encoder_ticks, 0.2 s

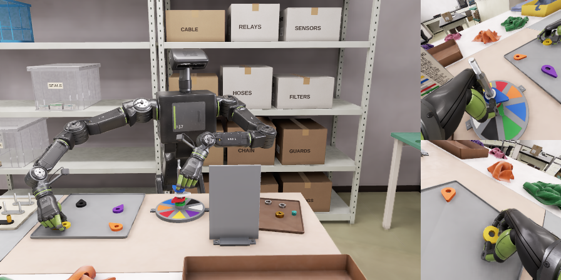R joints 52 72 -72 51 138 -51 -45, 475 -547 0, -4 38 -93, 100 9 0, 23, tips 18 20 106, 17 72 107, 6 45 63, -10 43 56, -22 42 51. L joints 72 18 -83 102 49 -58 71, 452 -115 97, -15 -35 -93, -91 42 -1, 13, tips 17 -27 106, 18 -66 108, 6 -45 63, -10 -43 56, -22 -42 51. Torso joints 391. Base. Camera 1701 -311 642, -93 24 -26, 25 97 0
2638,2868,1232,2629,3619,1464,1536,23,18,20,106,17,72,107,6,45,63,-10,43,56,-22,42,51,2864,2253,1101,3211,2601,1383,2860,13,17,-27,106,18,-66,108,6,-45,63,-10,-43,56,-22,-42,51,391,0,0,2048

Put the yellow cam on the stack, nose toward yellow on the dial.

2643,2881,1233,2650,3611,1466,1549,8,17,29,104,18,62,104,6,44,64,-11,43,56,-21,41,51,2864,2255,1102,3214,2602,1380,2861,10,17,-28,106,18,-65,108,6,-45,62,-10,-43,56,-21,-41,51,391,0,0,2048
